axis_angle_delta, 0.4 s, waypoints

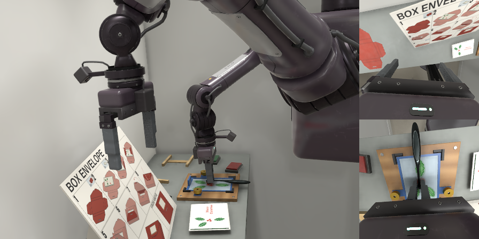R 453 -257 34, -5 -2 -100, -24 97 -1, 8. L 384 269 311, -1 0 -100, 0 -100 0, 110. Base. Camera 24 788 511, 44 -87 -23, -90 -43 -8

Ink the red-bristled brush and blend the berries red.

right position: 0.6 -0.3 4.1; rotation: 0.00 0.01 -1.00 9.3; gripper: 0.0
left position: 0.0 0.0 0.0
base: 0.0 0.0 0.0
